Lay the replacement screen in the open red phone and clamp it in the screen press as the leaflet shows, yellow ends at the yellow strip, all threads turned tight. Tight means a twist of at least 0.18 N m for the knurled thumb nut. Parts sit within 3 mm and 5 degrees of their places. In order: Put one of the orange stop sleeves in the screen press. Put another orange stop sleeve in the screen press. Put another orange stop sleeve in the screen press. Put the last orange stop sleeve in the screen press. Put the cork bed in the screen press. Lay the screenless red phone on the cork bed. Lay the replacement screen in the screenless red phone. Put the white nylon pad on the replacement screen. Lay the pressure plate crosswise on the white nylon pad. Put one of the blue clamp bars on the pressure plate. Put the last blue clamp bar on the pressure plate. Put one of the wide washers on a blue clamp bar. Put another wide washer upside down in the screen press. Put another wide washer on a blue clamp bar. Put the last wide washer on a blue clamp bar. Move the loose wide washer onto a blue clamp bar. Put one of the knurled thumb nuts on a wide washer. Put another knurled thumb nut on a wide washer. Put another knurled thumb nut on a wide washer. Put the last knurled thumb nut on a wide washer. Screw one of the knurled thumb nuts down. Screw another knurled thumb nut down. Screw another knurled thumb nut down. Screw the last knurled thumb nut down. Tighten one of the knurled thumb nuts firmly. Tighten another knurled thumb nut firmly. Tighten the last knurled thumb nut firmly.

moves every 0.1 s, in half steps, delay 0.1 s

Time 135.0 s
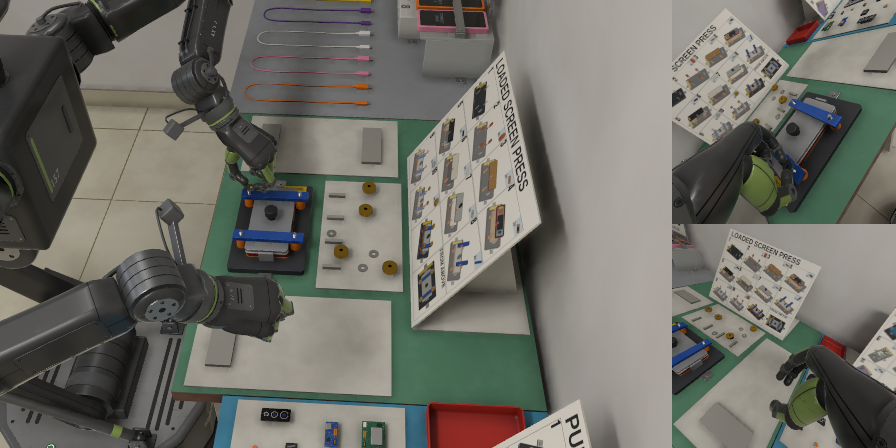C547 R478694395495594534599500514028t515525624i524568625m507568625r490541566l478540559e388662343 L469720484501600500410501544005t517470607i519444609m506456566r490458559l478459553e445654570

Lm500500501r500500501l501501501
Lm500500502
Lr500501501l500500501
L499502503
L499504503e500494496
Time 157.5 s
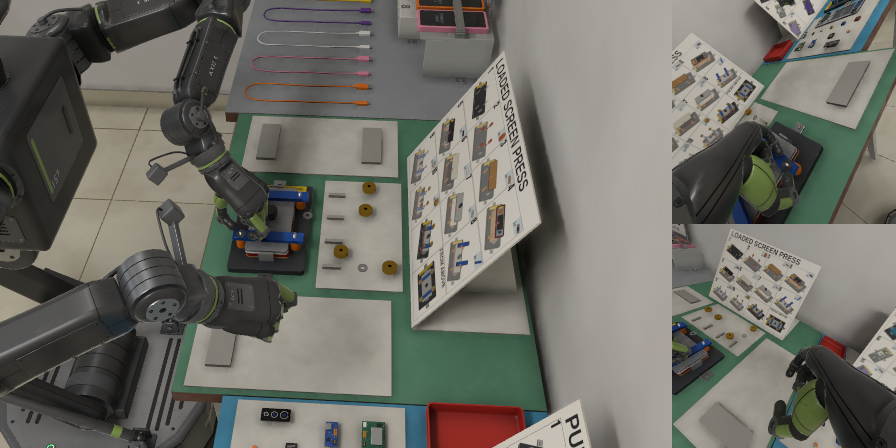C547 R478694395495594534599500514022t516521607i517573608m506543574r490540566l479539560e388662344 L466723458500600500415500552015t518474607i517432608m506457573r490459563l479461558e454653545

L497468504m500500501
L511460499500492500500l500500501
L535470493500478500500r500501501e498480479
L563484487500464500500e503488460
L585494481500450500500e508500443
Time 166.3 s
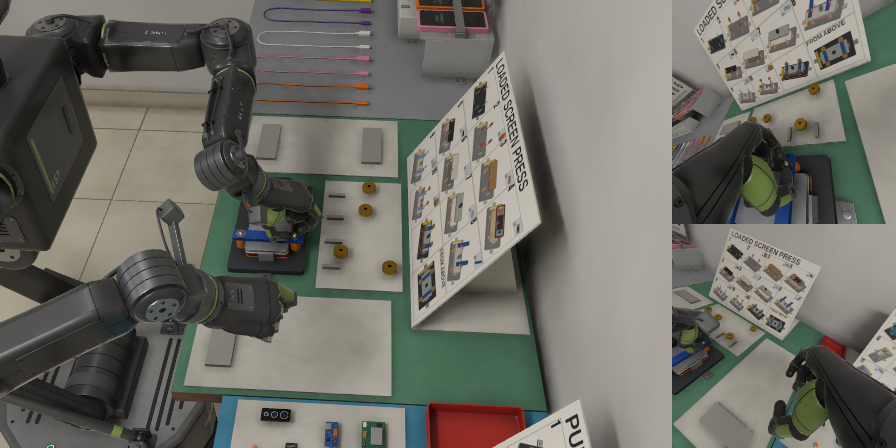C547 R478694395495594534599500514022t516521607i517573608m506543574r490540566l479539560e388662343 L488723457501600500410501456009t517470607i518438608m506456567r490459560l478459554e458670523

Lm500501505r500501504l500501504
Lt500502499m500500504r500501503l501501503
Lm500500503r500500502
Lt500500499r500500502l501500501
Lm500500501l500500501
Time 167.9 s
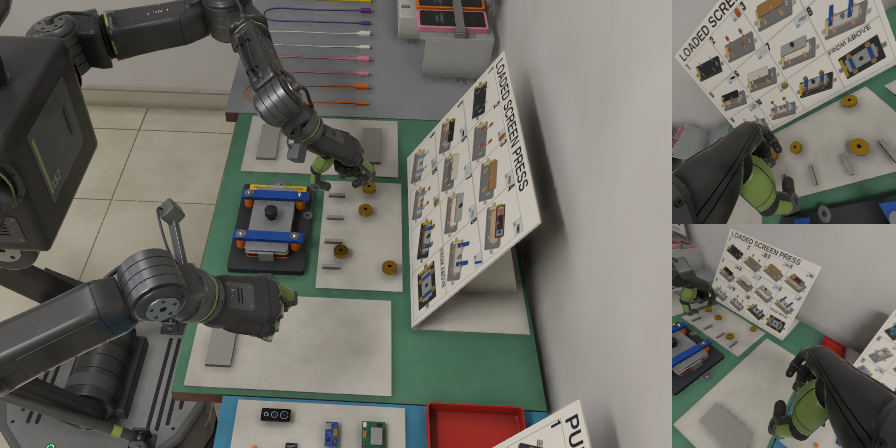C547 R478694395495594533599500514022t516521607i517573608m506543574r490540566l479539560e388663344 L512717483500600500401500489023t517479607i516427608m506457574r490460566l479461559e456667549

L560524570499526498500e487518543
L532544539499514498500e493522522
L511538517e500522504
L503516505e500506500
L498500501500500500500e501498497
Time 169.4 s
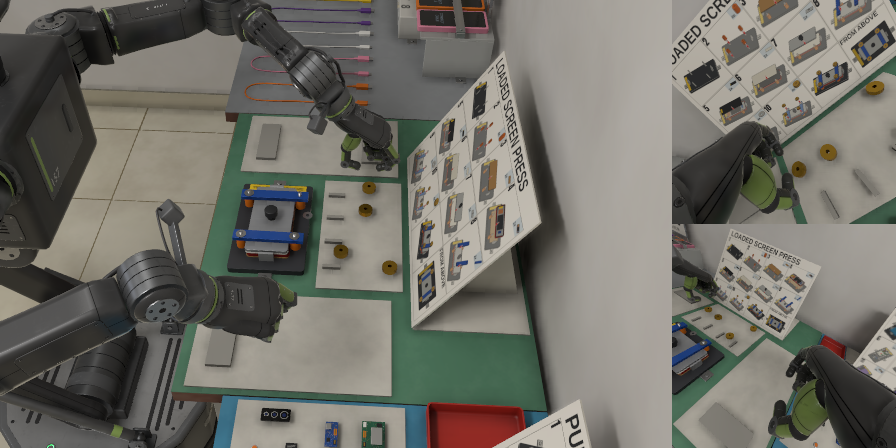C547 R478694395495594534599500514022t516521607i517573608m506543574r490540566l479539560e388662343 L522718495500600500401500513015t518475607i517432608m506457574r490460566l479461559e452670560

L470494482500556500500t500499500i500500499m500499500r500499500l501500500
L468498479499560498500t500500501i500502500m500500499
L468498479497560499500t501499501i500499501m500500501r500500501l500500501
L466500479498560501500t500499500
L467500481500560500500
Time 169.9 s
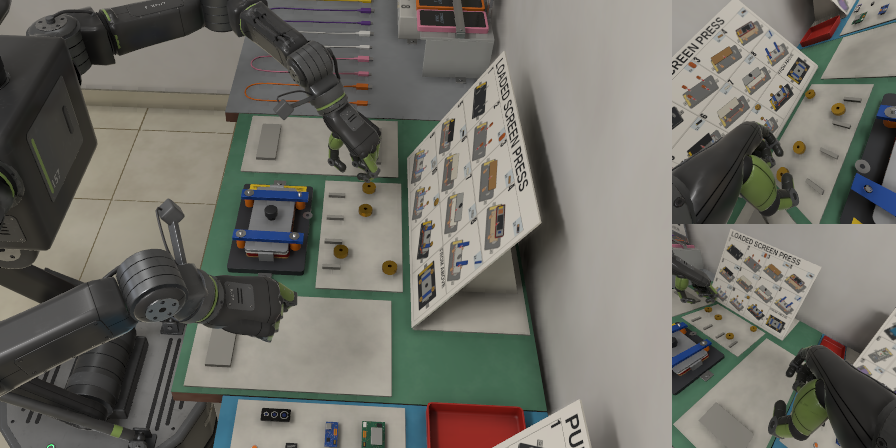C547 R478694395495594534599500514022t516521607i517573608m506543574r490540566l479539560e388662343 L514717489501600500422501562015t517475607i517433607m506456574r490460566l479461560e450672565

L468500479500562500500
L468500479500562500500
L469500480500562500500e508512482
L468500479498562501500
L468498479498560501500
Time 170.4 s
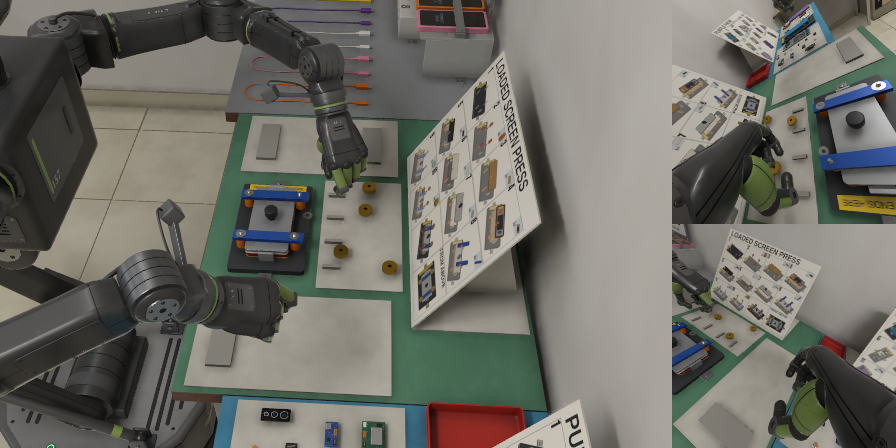C547 R478694395495594534599500514022t516521607i517573608m506543574r490540566l479539560e388663343 L506717482500600500470500595014t517474606i517433608m506456574r490460566l478461560e451676563

L466500479499560498500
L469504480499560498500
L472508481500558500500
L475520484500546500500
L481530490500530500500e508510473
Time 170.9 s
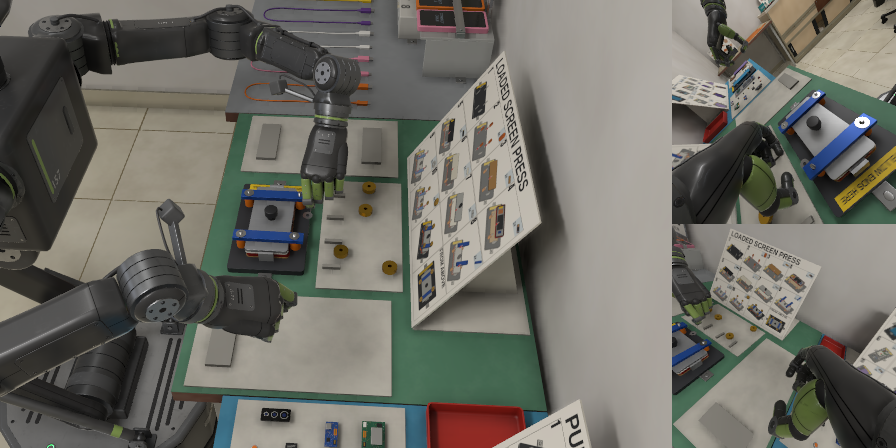C547 R478694395495594534599500514022t516521607i517573608m506543574r490540566l479539560e388663343 L497719476500600499525501597014t517474606i517433608m506456574r490460566l478461560e455680553

L490520498500514500500
L496504502500504500500
hold
hold
L498508501
L499518503
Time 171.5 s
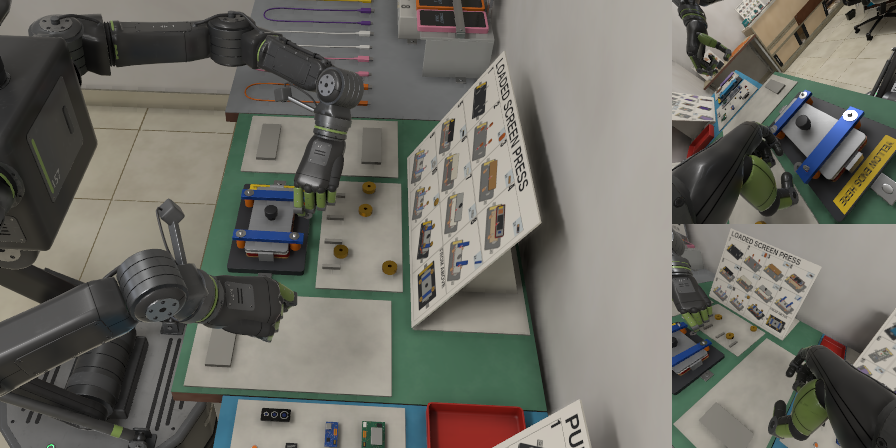C547 R478694395495594534599500514022t516521607i517573608m506543574r490540566l479539560e388663343 L496723475500600499534501594014t517474606i517433608m506456574r490460566l478461560e456682550

L499522503502500499500
L499520503
L496518502
L497518504
L496514505
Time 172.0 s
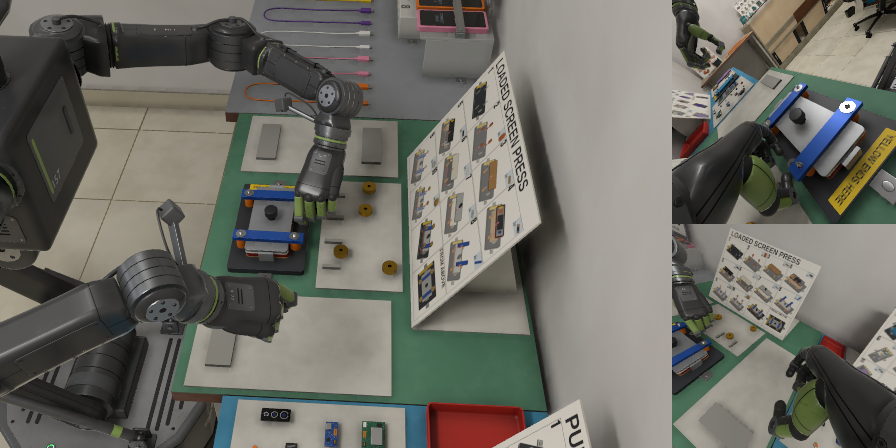C547 R478694395495594534599500514022t516521607i517573608m506543574r490540566l479539560e388663343 L496729475500600500534500594014t517474606i517433608m506456574r490460566l478461560e455685550

L493510504
L493504504
hold
hold
hold
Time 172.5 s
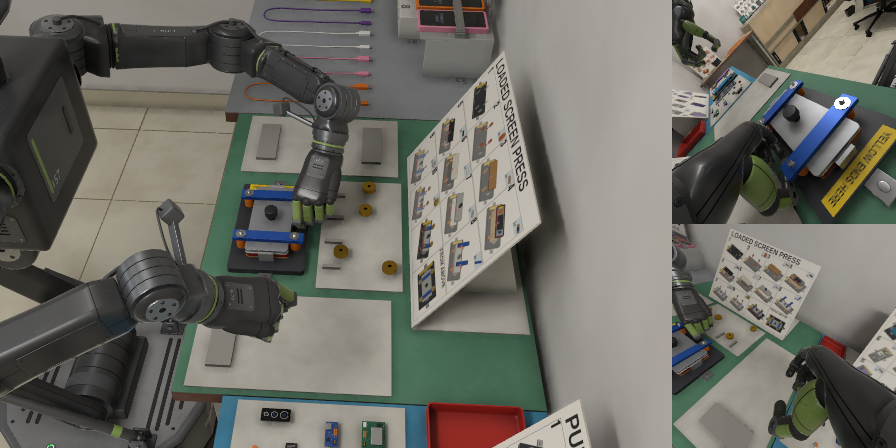C547 R478694395495594534599500514022t516521607i517573608m506543574r490540566l479539560e388663343 L495731476500600500534500594014t517474606i518433607m506456574r490460566l478461560e455686551

Lt500495500i500504501
hold
Li500504501
Li500505500
Lt500499500
Lt500502500i500505500
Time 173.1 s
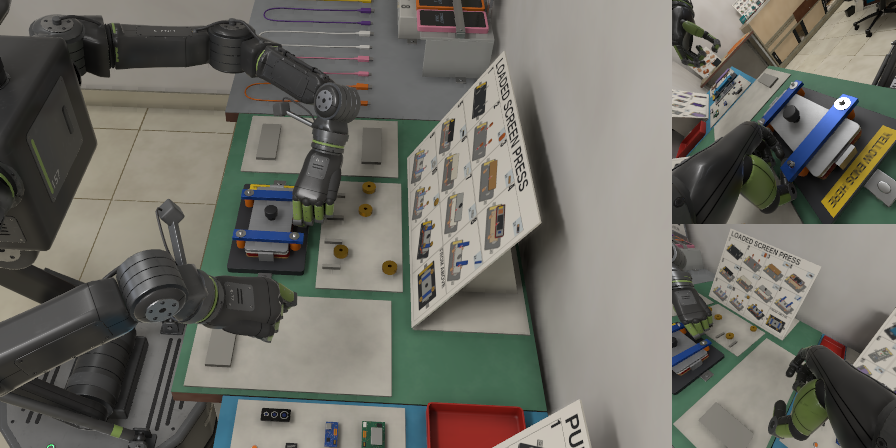C547 R478694395495594534599500514022t516521607i517573608m506543574r490540566l479539560e388662343 L495731476500600500534500594006t517468606i518439607m506456574r490460566l478461560e455686551

Lt500504500i500504501
Li500504501
Lt500502500i500504500
Li500505500
Li500505500
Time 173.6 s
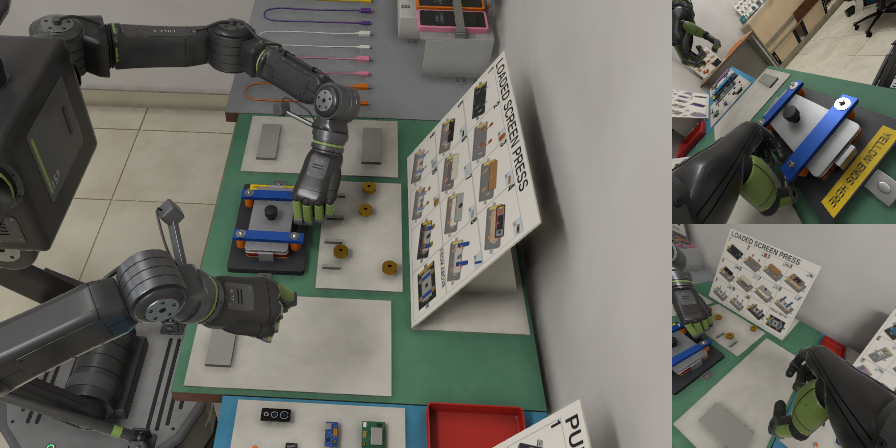C547 R478694395495594534599500514022t516521607i517573608m506543574r490540566l479539560e388662343 L495731476500600500534500594007t517472606i519445608m506456574r490460566l478461560e455686551

Lt500498500i500501500
Lt501495498i501502498m500500498r500500497l501500498
Lm500500497
Lt500496498m500500497r500500497l501500497
Li500504498m500500497r500500497l501500497
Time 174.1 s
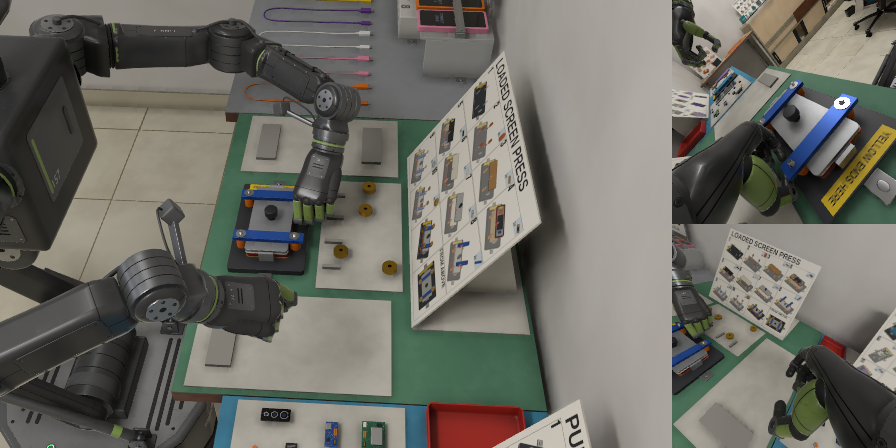C547 R478694395495594533599500514022t516521607i517573608m506543574r490540566l479539560e388662343 L495731476500600500534500594005t518470607i519443608m506456572r490460564l479461558e455686551

Lt499498498m500500497r500500497
Lm500500497r500500497l500500498
hold
L498498501m500500497r500499498l500499498
L500494500
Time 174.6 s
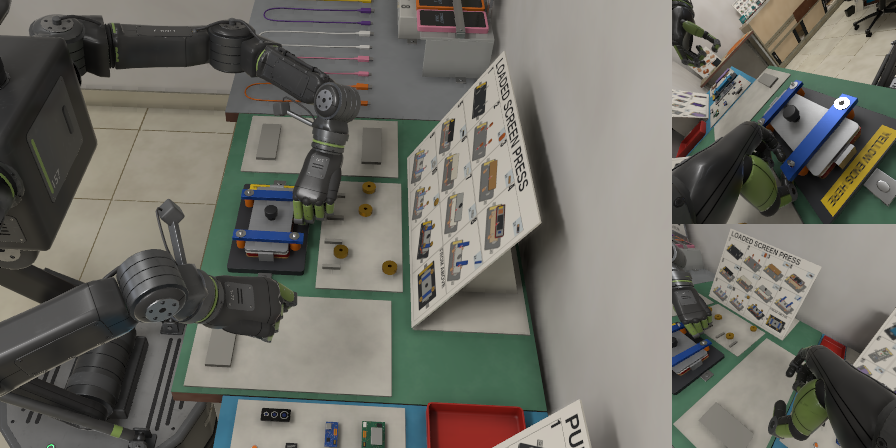C547 R478694395495594534599500514022t516521607i517573608m506543574r490540566l479539560e388663343 L495731476500600500534500594005t518470607i518443608m506456568r491460560l479461555e455686551

L503488501
L504484500i501505498m500499498r499499498l500499499
L504482500t500499499i501504498m500499499r499499499
L502478499t500500499m500500501r499499500l500500501
L500472500m500501502r500500501
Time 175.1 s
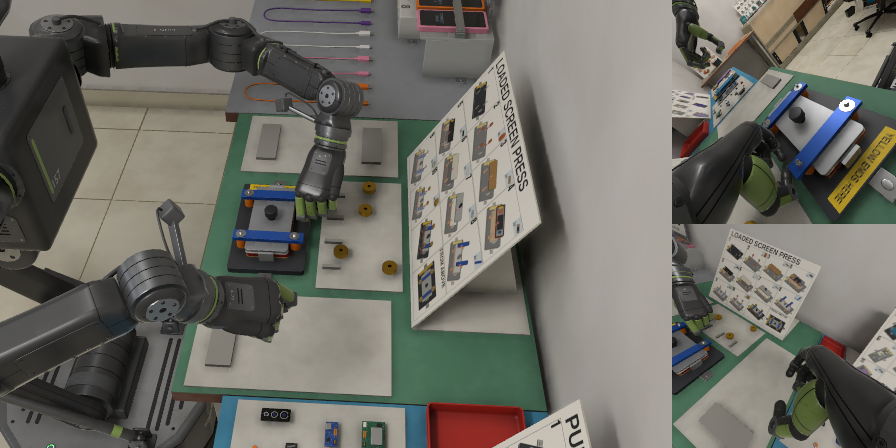C547 R478694395495594534599500514022t516521607i517573608m506543574r490540566l479539560e388663343 L496728475500600500534500594006t518470607i519443608m506455565r490459558l479459553e455685550

L499468503m500500503r500500502
L497468504t499499499m500500502
L497472504
L496482502
L496492502
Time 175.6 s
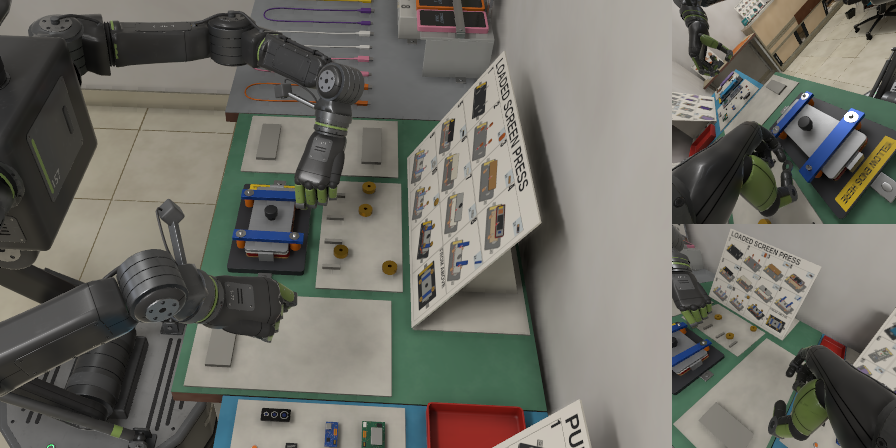C547 R478694395495594534599500514022t516521607i517573608m506543574r490540566l479539560e388663343 L496720475500600500534500594006t517471607i519444608m507456568r490459560l478460554e456681549

hold
hold
L488496516e494496519
L478496527e489496535
L475498529e489498535
L478502523
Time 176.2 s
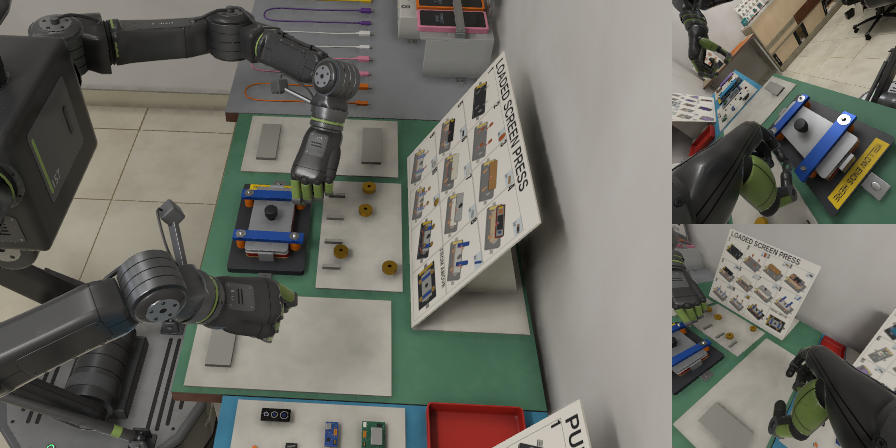C547 R478694395495594534599500514022t516521607i517573608m506543574r490540566l479539560e388662343 L493720479500600500534500594006t517471607i519444608m507456568r490459560l478460554e454681556

L487502514
hold
hold
hold
hold
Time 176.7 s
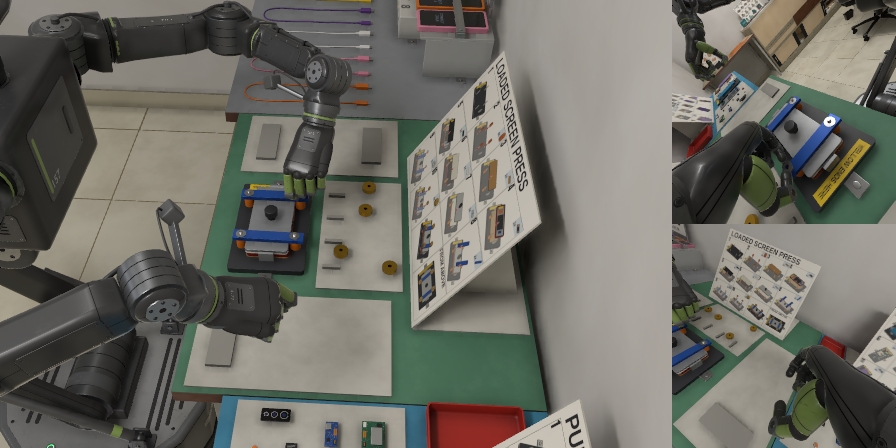C547 R478694395495594534599500514022t516521607i517573608m506543574r490540566l479539560e388662343 L491721481500600500534500594006t517471607i519444608m507456568r490459560l478460554e453681558

L499500503
L499504503
L499504503
L498504501
L498504501
L498504501
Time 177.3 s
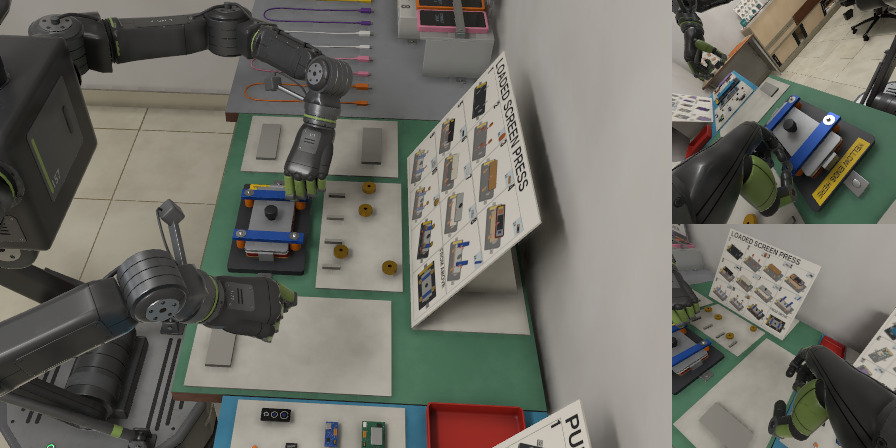C547 R478694395495594534599500514022t516521607i517573608m506543574r490540566l479539560e388662343 L491722481500600500534500594006t517471607i519444608m507456568r490459560l478460554e453682558

L499506503
L497508504
L497506504
hold
hold
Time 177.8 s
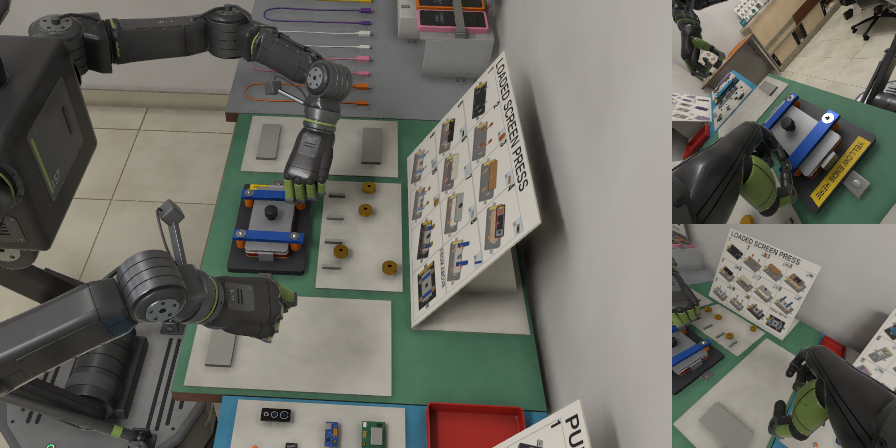C547 R478694395495594534599500514022t516521607i517573608m506543574r490540566l479539560e388662343 L491723481500600500534500594006t517471606i519444608m507456568r490459560l478460554e453683557

hold
Li500502499
Lt501500500i500501500
Lt500503500i500498500
Lt500505501i500496500
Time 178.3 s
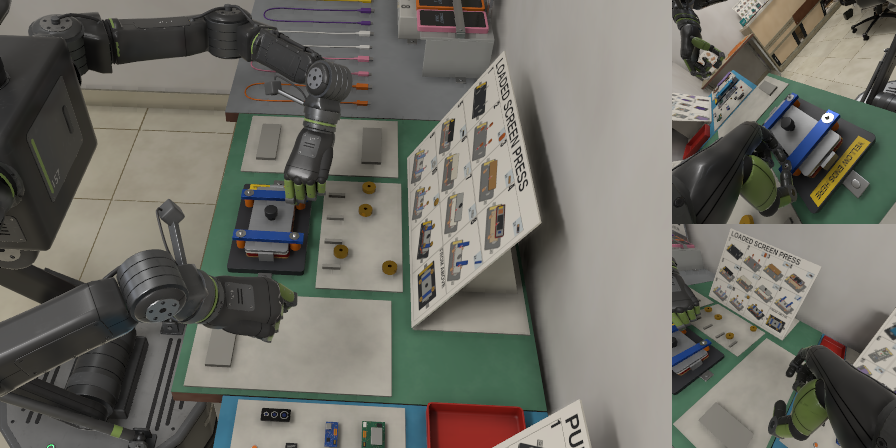C547 R478694395495594534599500514022t516521607i517573608m506543574r490540566l479539560e388662343 L491724481500600500534500594006t517471606i519443608m507456568r490459560l478460554e453683558

Lt499510501i499485499m500500502r500500502l500500501
Li498485499m500500504l500500502
Lt499503500i498489500m500500505r500500503
Lt500499499l500500502
Lm500500502r500500502
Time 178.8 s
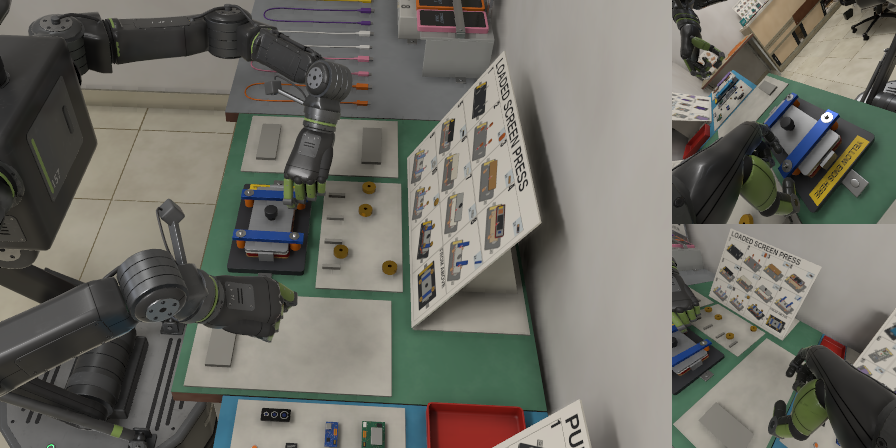C547 R478694395495594534599500514022t516521607i517573608m506543574r490540566l479539560e388662343 L491724481500600500534500594023t516481607i517428607m507456571r490459562l478460556e453683558

Lm500500501r500500502l500500502
L499488503m500500501
L499468503
L504460503500492500500r500501501l501501501
L513470507500476500500
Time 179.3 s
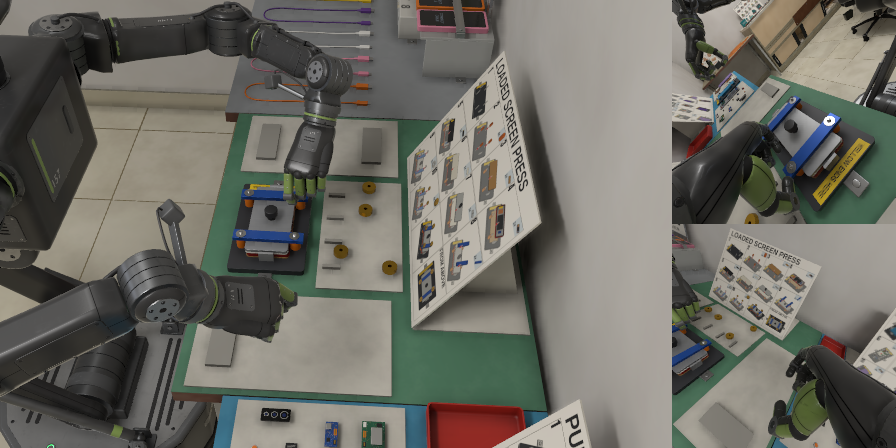C547 R478694395495594534599500514022t516521607i517573608m506543574r490540566l479539560e388662343 L491719481500600500534500594022t516479606i516427608m506456574r490459565l478460558e453681558

L523484513500460500500
L530492518500448500500
L534498521500442500500l500500501e486488533
L535500520499438498500e484484534
L535500518499438498500
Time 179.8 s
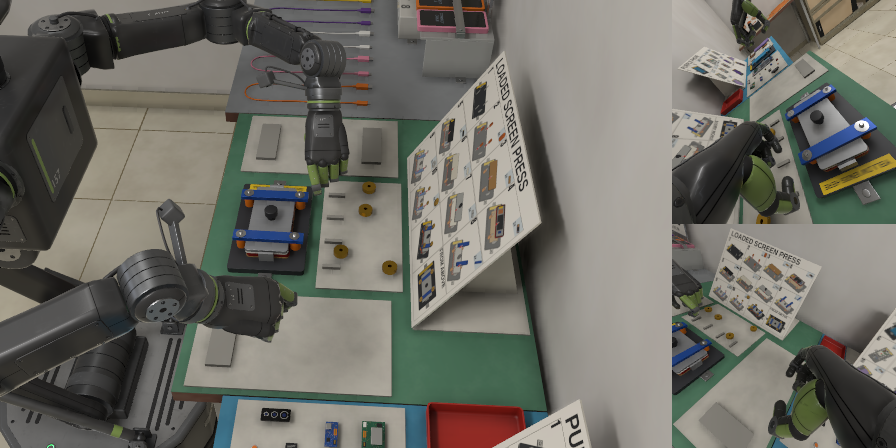C547 R478694395495594534599500514022t516521607i517573608m506543574r490540566l479539560e388662343 L499717485500600500489500599022t516479606i516427608m506456574r490460566l479461559e451678564

L535498518500440500500
L535500518500440500500
L535500518500438500500
L533500519500438500500
L533500519499438498500e501478497
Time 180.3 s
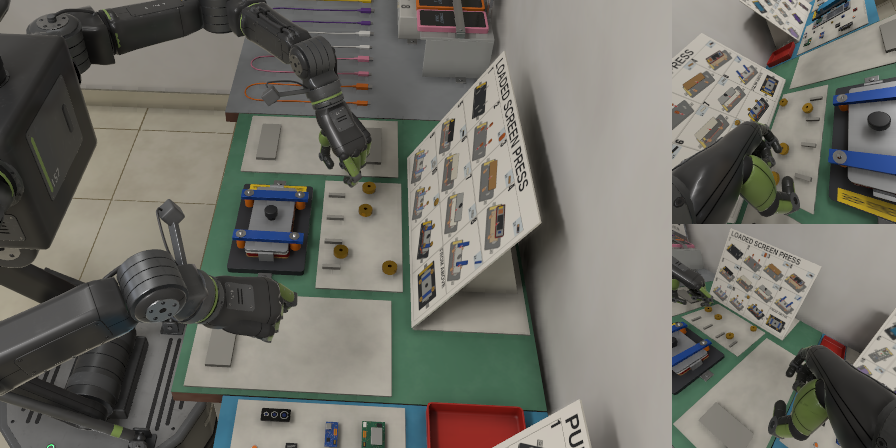C547 R478694395495594534599500514022t516521607i517573608m506543574r490540566l479539560e388662343 L511717490499600500431499573022t516479606i516427608m506456574r490460566l478461560e449674568

L535498518499438498500
L535498518500438500500
L535502518500440500500
L534510516500440500500
L528522514500448500500
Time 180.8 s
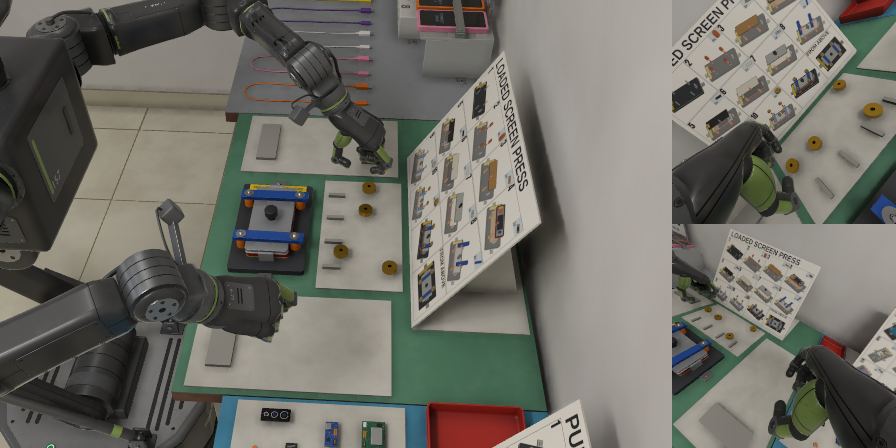C547 R478694395495594534599500514022t516521607i517573608m506543574r490540566l479539560e388663343 L520718494500600500404500528022t516479606i516427608m506456574r490460566l478461560e450670564

L517538511500466500500
L508538507500480500500
L502518504
L499502503
hold
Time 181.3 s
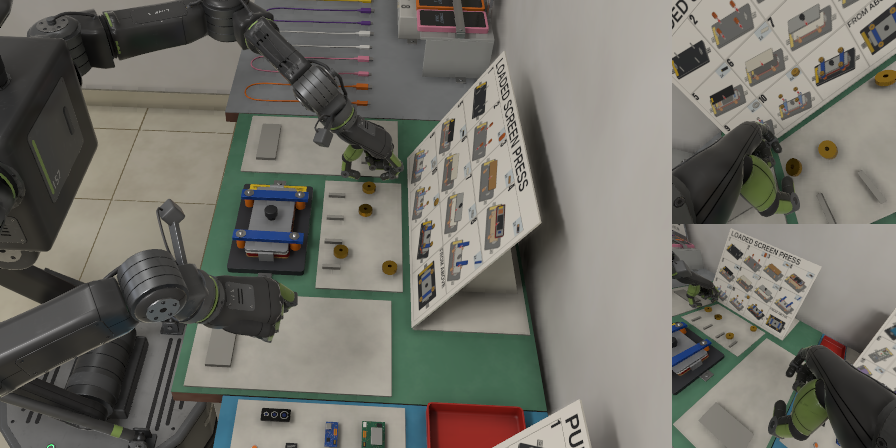C547 R478694395495594533599500514022t516521607i517573608m506543574r490540566l479539560e388663343 L524725496500600500400500505022t516479606i516427608m506456574r490460566l478461560e453673559

hold
L498516501
L497532499499502498500e503510496
L497534499
L498526501
hold
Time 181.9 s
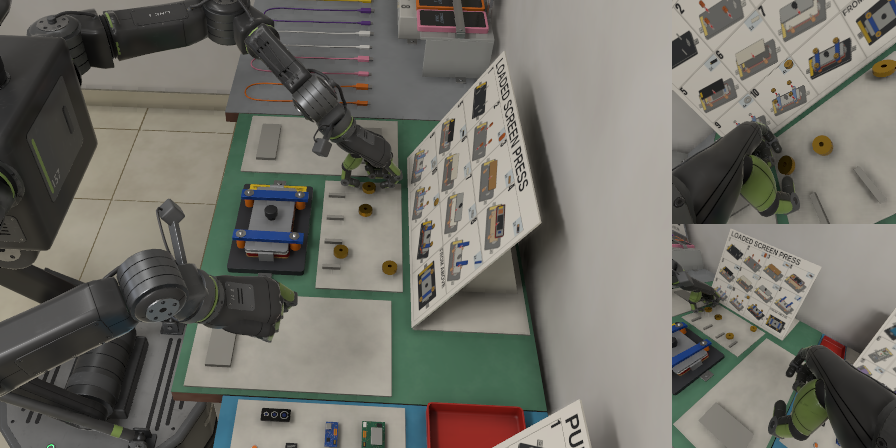C547 R478694395495594534599500514022t516521607i517573608m506543574r490540566l479539560e388662343 L524731496500600500400500506022t516479606i516427608m506456574r490460566l478461560e453675559

L498502501
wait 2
Lt501495500i501505500
hold
Li501505500
Li500505500
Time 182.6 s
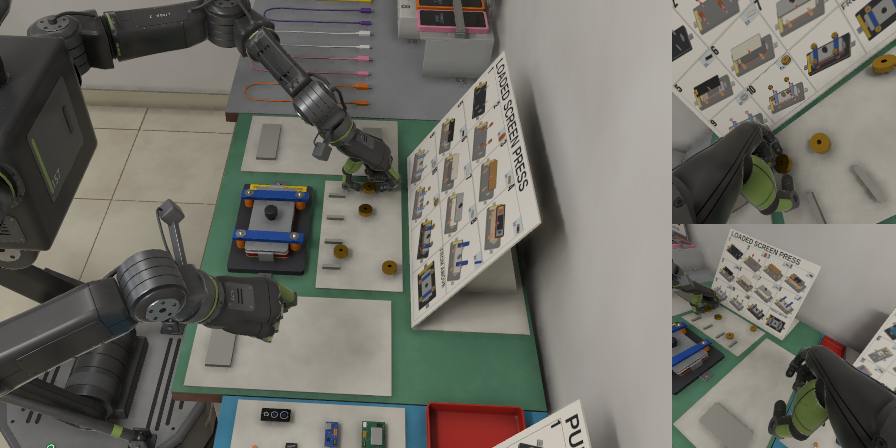C547 R478694395495594534599500514022t516521607i517573608m506543574r490540566l479539560e388663343 L524733496500600500400500506016t517475606i517431608m506456574r490460566l478461560e453676559

Lt500499500i500505500
Lt500498500i500505500
Lt500497500i500503500
Lt500500499i500501499
Lt500498499i501503498m500500498r500500498l501500498
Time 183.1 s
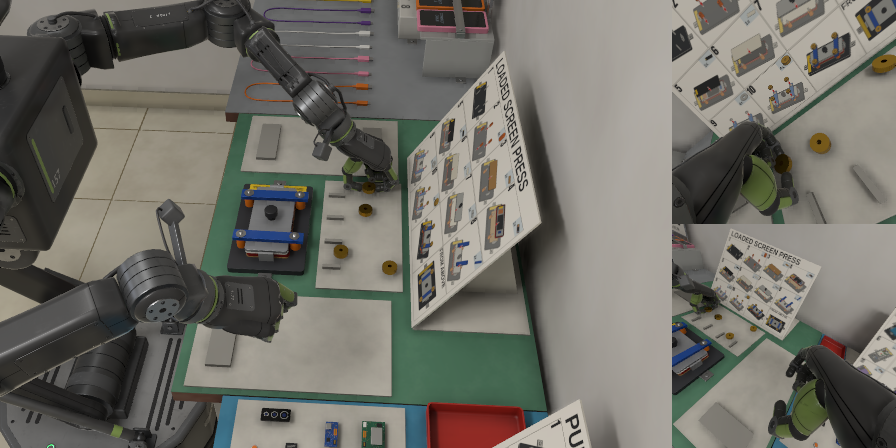C547 R478694395495594534599500514022t516521607i517573608m506543574r490540566l479539560e388663343 L524733496500600500400500506012t517473607i517436608m507456574r490460566l478461560e453676559

Li501504498m500500497r500500497
Lt500496499m500500497r500500497l501500497
Li500505499m500500497r500500497
Lm500500497r500500497l500500498
Lm500500497r500500497l500500498
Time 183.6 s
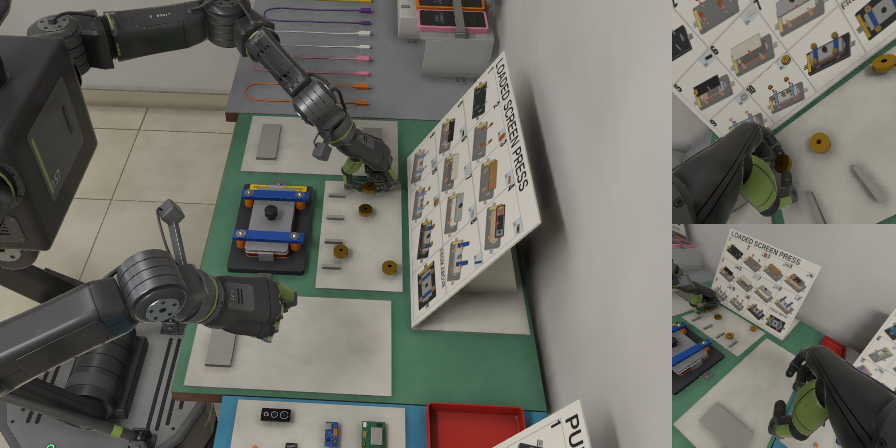C547 R478694395495594534599500514022t516521607i517573608m506543574r490540566l479539560e388663343 L524733496500600500400500506010t517472606i518436608m507456570r490460563l479461557e453676559

Li501505498m500500497r500500497l500500498
L499492503
L499464503m500500497r500499498l500499498
L491432500
L460422494
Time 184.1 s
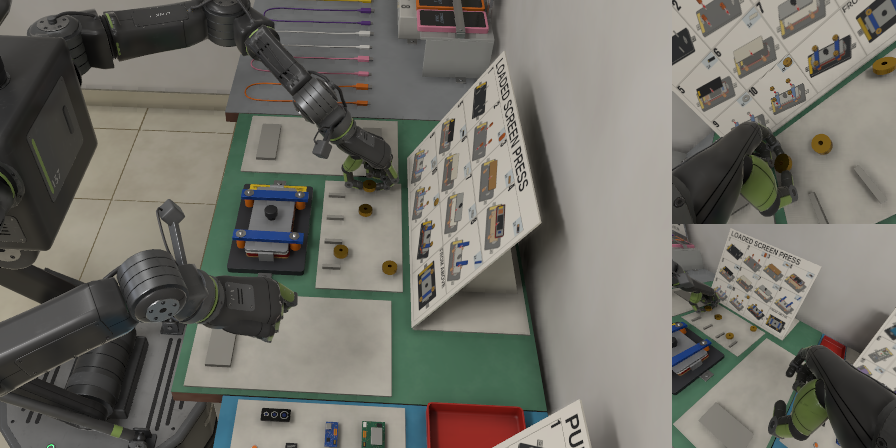C547 R478694395495594534599500514022t516521607i517573608m506543574r490540566l479539560e388663343 L524730496500600500400500506010t518471606i518436608m507456566r490460559l479460554e453675559

L423436487m500499499r499499499l500499499
L397462481e486472525
L379486478e487480523
L375500479e491488514
L373502479501500502500
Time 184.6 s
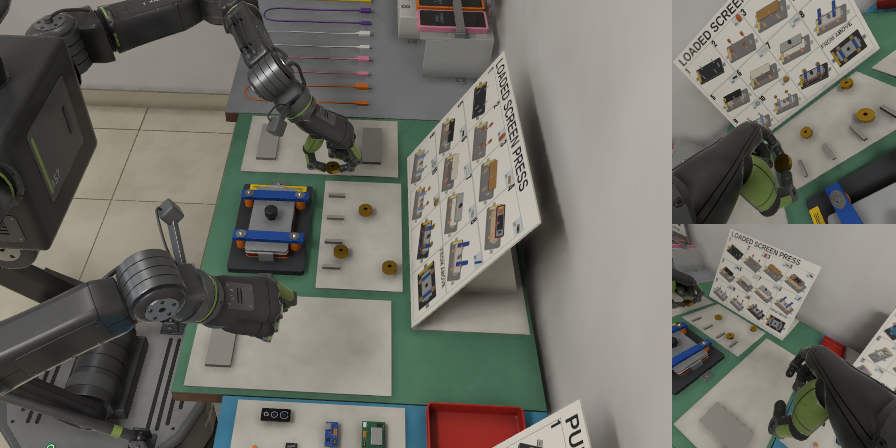C547 R478694395495594534599500514022t516521607i517573608m506543574r490540566l479539560e388662343 L499716491501600499400501506010t518471606i518436608m507455564r490459557l478459552e449667567

L377500478
L381502477
L405514483501500502500
L435524489e510502481
L466518496e506500486
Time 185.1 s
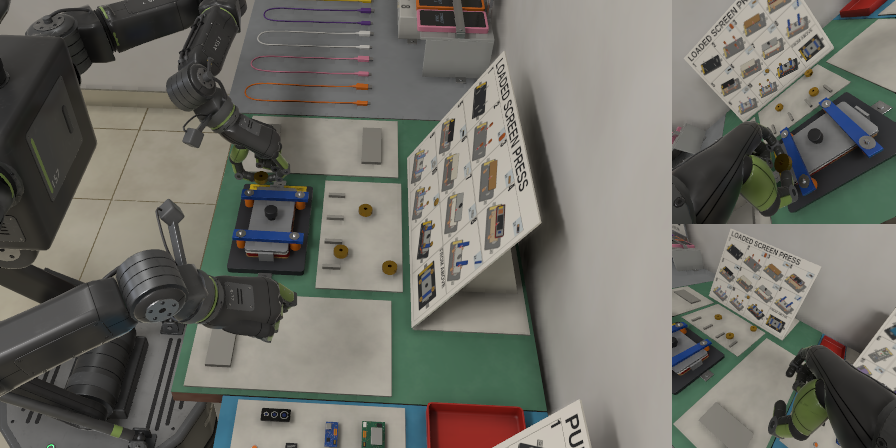C547 R478694395495594534599500514022t516521607i517573608m506543574r490540566l479539560e388662343 L471718485502600500400502506010t518471606i518436608m507455564r490459557l478459552e450667564

Le502500495
hold
L498498501
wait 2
L498498501
L497498499
